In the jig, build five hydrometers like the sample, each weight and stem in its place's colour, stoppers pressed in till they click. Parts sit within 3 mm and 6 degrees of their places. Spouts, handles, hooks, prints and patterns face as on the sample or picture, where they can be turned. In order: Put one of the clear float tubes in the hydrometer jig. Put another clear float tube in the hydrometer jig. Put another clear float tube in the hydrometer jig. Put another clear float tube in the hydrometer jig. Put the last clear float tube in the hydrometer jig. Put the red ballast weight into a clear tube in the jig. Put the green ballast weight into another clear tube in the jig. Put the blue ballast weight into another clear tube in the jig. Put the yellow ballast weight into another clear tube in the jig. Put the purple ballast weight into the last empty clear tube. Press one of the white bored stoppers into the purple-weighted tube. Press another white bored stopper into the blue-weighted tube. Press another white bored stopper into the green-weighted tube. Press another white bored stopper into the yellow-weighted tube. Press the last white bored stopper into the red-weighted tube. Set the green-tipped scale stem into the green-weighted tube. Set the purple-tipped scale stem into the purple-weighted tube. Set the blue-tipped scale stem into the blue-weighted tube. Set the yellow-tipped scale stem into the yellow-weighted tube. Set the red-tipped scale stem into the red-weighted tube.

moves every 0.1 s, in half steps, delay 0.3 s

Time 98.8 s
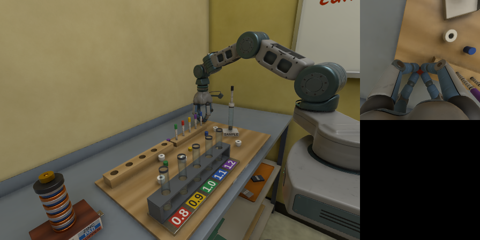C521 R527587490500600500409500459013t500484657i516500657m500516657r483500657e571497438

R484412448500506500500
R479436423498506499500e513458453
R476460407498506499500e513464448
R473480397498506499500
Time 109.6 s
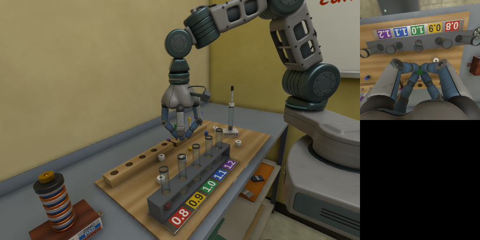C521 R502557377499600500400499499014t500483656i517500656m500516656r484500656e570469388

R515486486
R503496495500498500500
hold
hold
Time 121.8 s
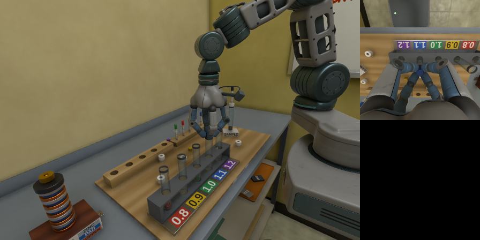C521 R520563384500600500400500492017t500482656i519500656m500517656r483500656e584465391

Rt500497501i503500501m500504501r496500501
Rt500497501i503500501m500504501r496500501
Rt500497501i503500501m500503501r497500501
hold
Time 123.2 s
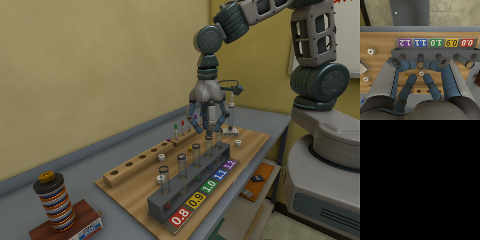C521 R519558388500600500400500492031t500475657i525500657m500525657r475500657e585465392

R472560570t500505498i493500497m500493497r507500497
R473568564t500508497i489500496m500490496r511500496
R475570563
R475566563t500496502i506500503m500507503r493500503
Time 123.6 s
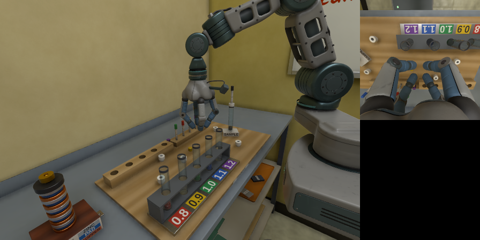C521 R512567406501600500400501492020t500479656i519500655m500519655r481500655e577470397

R477562559
R483546546i509500504
R489528531t500498501
R493512514
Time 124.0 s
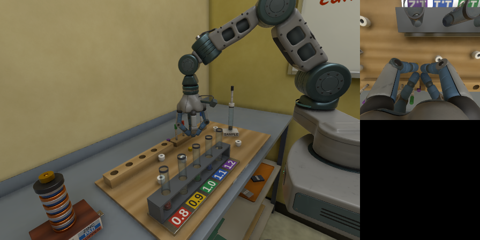C521 R507580418501600499400501492022t500478656i519500656m500520656r480500656e567477404

R498504503
hold
hold
hold
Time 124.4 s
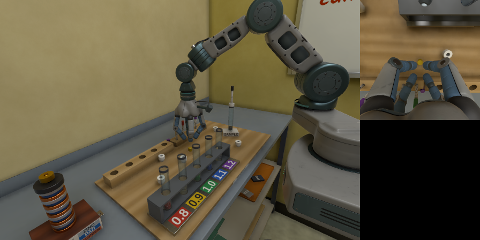C521 R506583422500600500400500492028t500476657i523500657m500523657r476500657e564479406

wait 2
R500520500
R500540500
R500552500
R500552500
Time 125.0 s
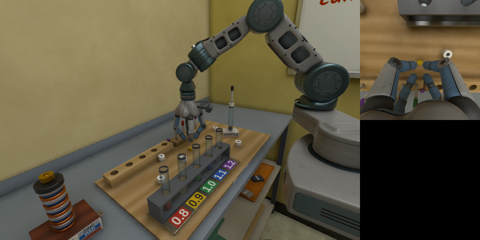C521 R506584422500600500400500492028t500476657i523500657m500523657r476500657e563480406

R500542500t500503499i495500498m500495498r504500498
R500526500t500502500i498500500m500498500r502500500
R500512500t500502499i496500499m500496499r504500499
Rt500505498i493500497m500493497r507500497
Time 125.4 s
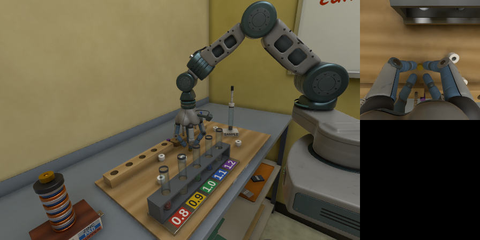C521 R506594422500600500400500492028t500477657i523500657m500523657r476500657e559484407

Rt500501500i499500500m500499500r500500501
Rt500502500i497500499m500497499r503500499
Rt500504498i493500497m500494497r506500497
Rt500505498m500492497r508500497
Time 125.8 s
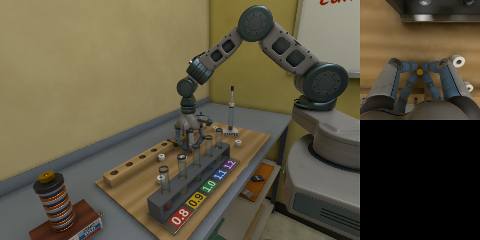C521 R506597422500600500400500492017t500481656i518500656m500518655r482500655e558485407

Rt500505498i492500497m500493497r507500497
Ri493500497r507500497
R500496500
R500488500m500493497e511500498
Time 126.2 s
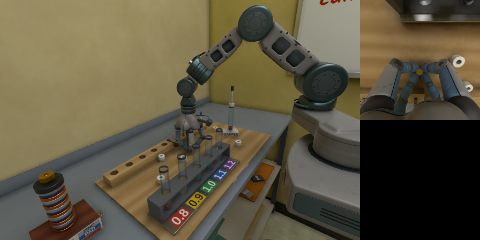C521 R506597422500600500400500492015t500482656i516500655m500516655r483500655e558485407

R501476496
R500462478
R495452458
R492442437
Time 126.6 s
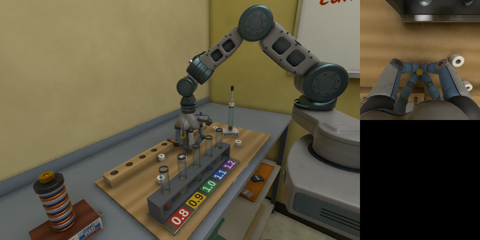C521 R506595422500600500400500492014t500483656i516500655m500516655r483500655e560484407

R490432428
R491428424
R492430422
R491432421
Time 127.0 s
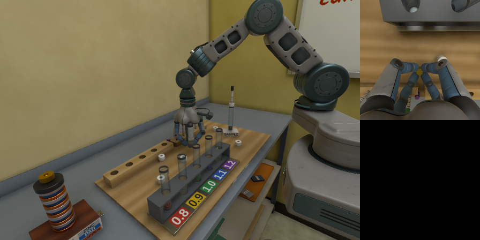C521 R505584412500600500400500492014t500483656i516500655m500516655r483500655e564477400

R488434417
R488440414
R490446411
R490452408
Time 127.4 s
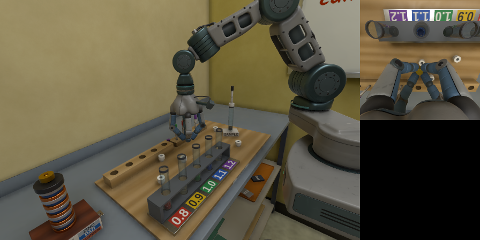C521 R503569395500600500400500492014t500483656i516500655m500516655r483500655e568472393

R489458406
R487462405
R488466410
R491474431
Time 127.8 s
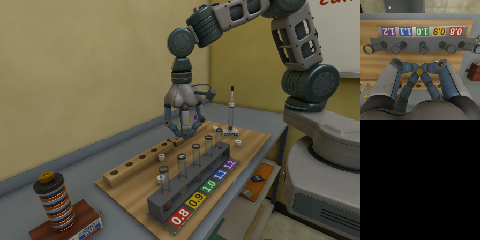C521 R500558376500600500400500492014t500483656i516500655m500516655r483500655e567469387

R496482456
R497490479
R500498493
hold
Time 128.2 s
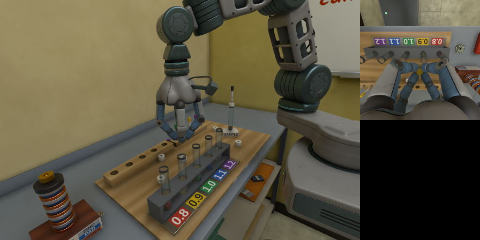C521 R498551358500600500400500492014t500483656i516500655m500516655r483500655e564469382

hold
hold
hold
hold
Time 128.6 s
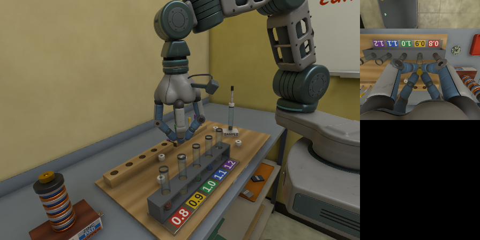C521 R498551357500600500400500492014t500483656i516500655m500516655r483500655e564469382

R500518500
R497536501e493514496
R497548501
R500548500
R500538500
R500524500
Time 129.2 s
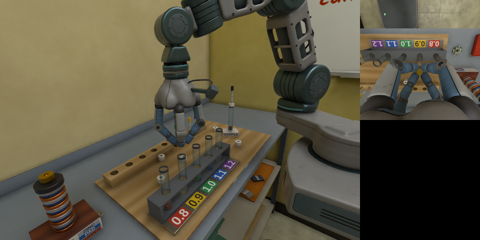C521 R498557357500600500400500492014t500483656i516500655m500516655r483500655e562471381

hold
hold
R500500500
hold
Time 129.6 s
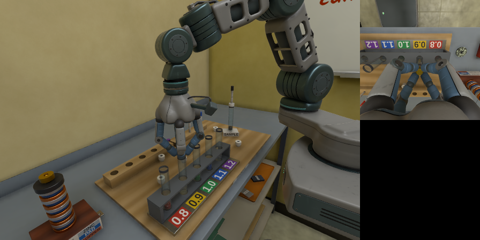C521 R498563357500600500400500492014t500483656i516500655m500516655r483500655e561472380

Rt500503499i494500497m500495497r506500497
Rt500501500i498500499m500498499r502500499
Rt500499500i501500500m500501500r499500500
Rt500497500i503500500m500503500r497500500
Rt500497500i503500500m500503500r497500500
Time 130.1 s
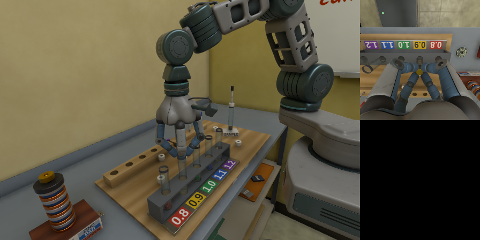C521 R498563357500600500400500492015t500482656i517500656m500516655r482500656e561472380

hold
Rt500497501i504500501m500504501r497500501
Ri504500501m500504501r497500501
Rt500497501i504500502m500504502r497500502
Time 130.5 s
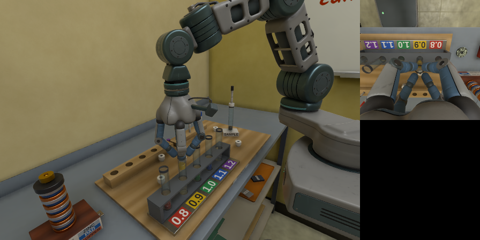C521 R498563357500600500400500492021t500479656i519500656m500519655r480500656e561472380

Ri503500501m500503501r497500501
Rm500503501
Rt500499500i502500500
hold
R500498500t500494500i506500500m500506500r494500500
R500490500t500494500i506500500m500506500
R499482504500502500500t500495500
R494478523500508500500
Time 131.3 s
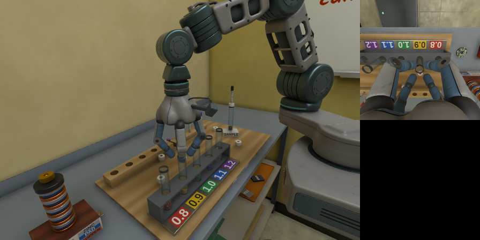C521 R498563357500600500400500492031t500475657i525500657m500525657r475500657e561472380

R487478544500516500500
R481488571500522500500r499500500
R477500591500526500500
R474508599500530500500
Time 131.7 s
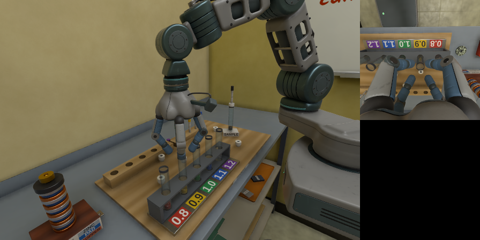C521 R496559362500600500400500498042t500469657i531500657m500531657r470500657e562471382

R474510599500530500500
R473512597500530500500
R474514599502530501500
R474514599502530501500
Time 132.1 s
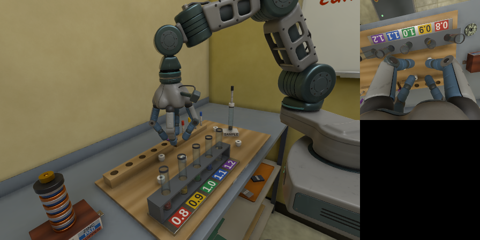C521 R492559379500600500401500516042t500469657i531500657m500531657r469500657e560473389

R475514597502530501500e477528538
R474516596500530500500
R474518599500530500500
R473520597502528501500
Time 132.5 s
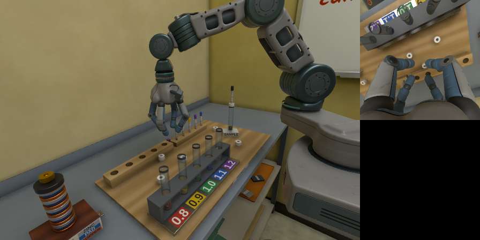C521 R486562400500600500407500537042t500469657i531500657m500531657r469500657e555477397

R474520596502528501500
R476518592502528501500
R477518588502528501500
R481514567502520501500
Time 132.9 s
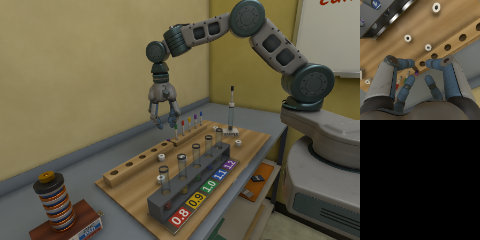C521 R481566421501600500417501556042t500469657i531500657m500531657r469500657e547484406

R488508543502514501500
R495504521
hold
hold
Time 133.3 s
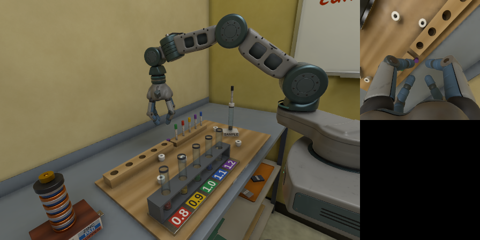C521 R477569438501600500429501570042t500469657i531500657m500531657r469500657e542490412

hold
hold
hold
hold
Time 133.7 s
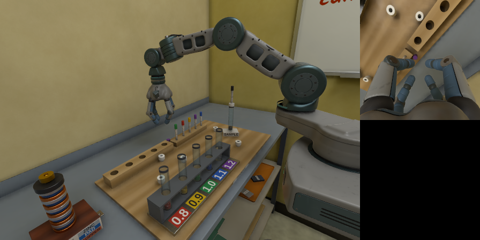C521 R476570440500600500430500571042t500469657i531500657m500531657r469500657e542490413

R500518500
R500538500
R500554500
R500560500
R501562498e493530507
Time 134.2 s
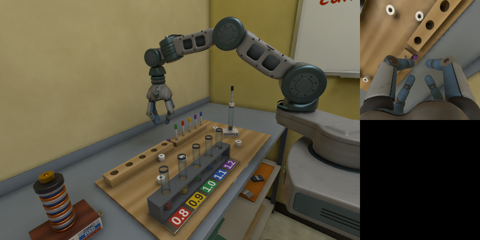C521 R476572440500600500430500571042t500469657i531500657m500531657r469500657e541491413

R501564498
R500558500
R498550499
R498536499t500503499i495500499m500495499r505500499
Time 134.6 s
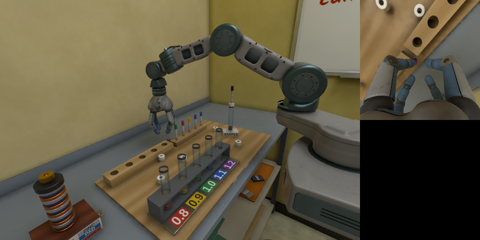C521 R476585439501600500430500571042t500469657i531500657m500531657r469500657e539497414

R502524501t500502500i498500500m500498500r503500500
R502510501t500502499i496500499m500496499r504500499
Rt500499501i501500501m500501501r499500501
Rt500502500i496500499m500496499r504500499
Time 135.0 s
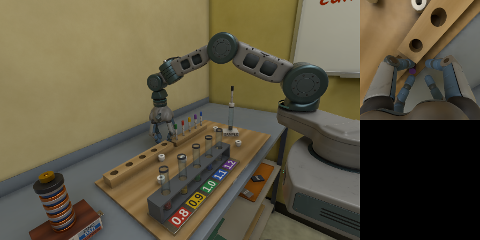C521 R476595439500600500430500571039t500470657i529500657m500529657r471500657e537501415

R500500500t500505498i492500497m500492497r508500497
Rt500504500i496500500m500496500r504500500
Rt500503501i498500501m500498501r502500501
Rt500497501i500500502m500500502r496500502
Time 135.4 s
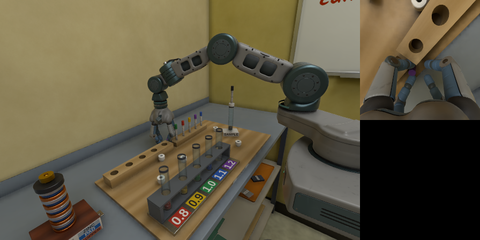C521 R476596440500600500430500571030t500474656i523500656m500523655r476500656e537501415

Rt500500499i501500500m500501500r501500500
Rt500503498i496500498m500496498r506500497
Rt500509497i490500495m500490495r512500495
Ri489500495m500489495r512500495
Ri492500497m500492497r510500496
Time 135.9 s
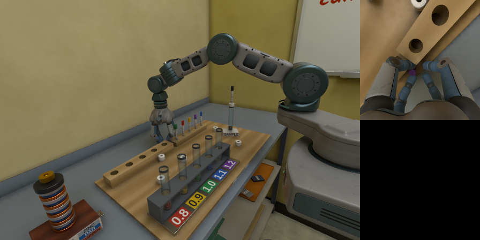C521 R476596440500600500430500571031t500473657i523500657m500523657r475500657e537501415

Ri497500499m500497499
hold
hold
R500488500
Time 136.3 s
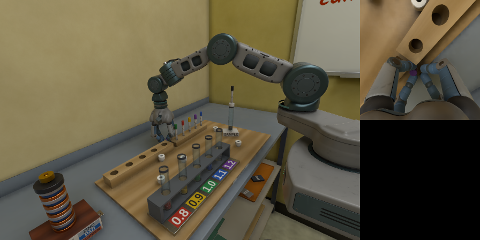C521 R476596440500600500430500571017t500476656i513500652m500513652r478500656e537501415

R500472500
R500452500500492500500
R501434498500484500500
R508414488500476500500
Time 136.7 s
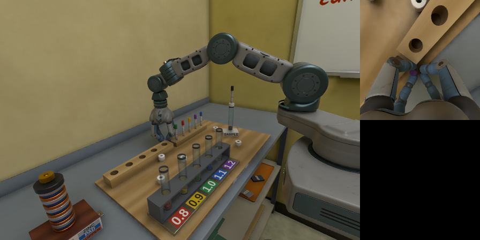C521 R476592440500600500429500571017t500476656i513500652m500513652r478500656e538499415

R514406476500472500500
R526416455500470500500e543452476
R539434435498470499500e552454470
R555452426498472499500
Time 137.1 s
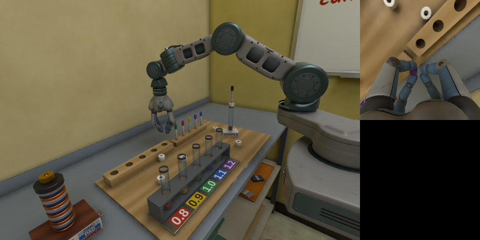C521 R478576437499600500419499559017t500476656i513500652m500513652r478500656e543490412

R566464424498472499500
R576470431499470497500
R583470438499470497500
R587470446498470499500
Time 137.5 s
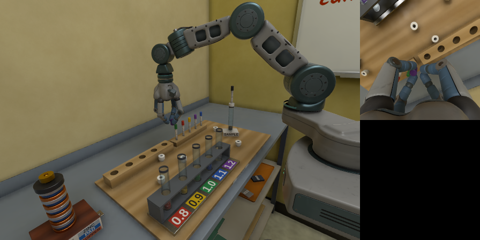C521 R488565422499600500409499540017t500476656i513500652m500513652r478500656e556480405

R591470451498470499500
R593470452498472499500
R592472453498472499500
R591472455499472497500
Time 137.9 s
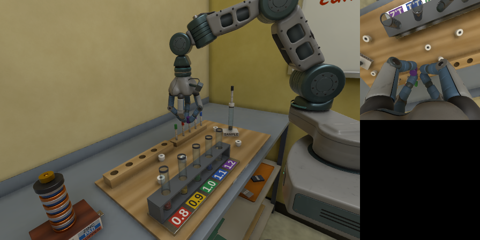C521 R509558409499600500401499516017t500476656i513500652m500513652r478500656e575470399

R587474457499472497500
R567480466499478497500
R545486477498486499500
R519494489
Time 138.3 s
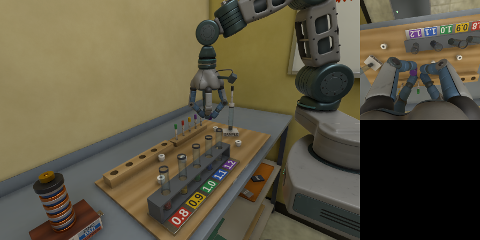C521 R526552400499600500400499498017t500476656i513500652m500513652r478500656e594464394

R507498497
R500500500499500497500
hold
hold
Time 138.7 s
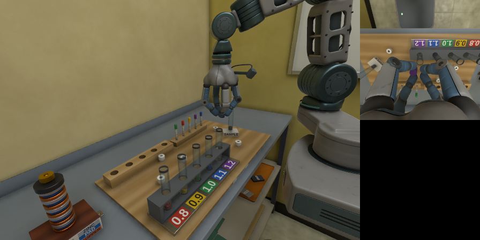C521 R532551397500600500400500492017t500476656i513500652m500513652r478500656e601463394

hold
hold
R494512494
R489524488t500507497r509500497
R486538485
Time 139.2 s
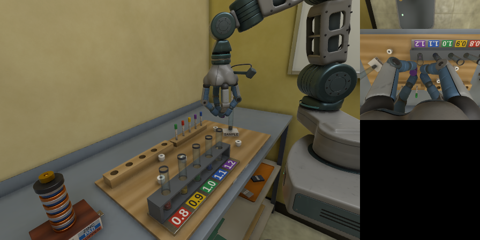C521 R532551397500600500400500492017t500476656i513500652m500513652r478500656e600463394

R486544488
R493538493
R497526498
R500518500
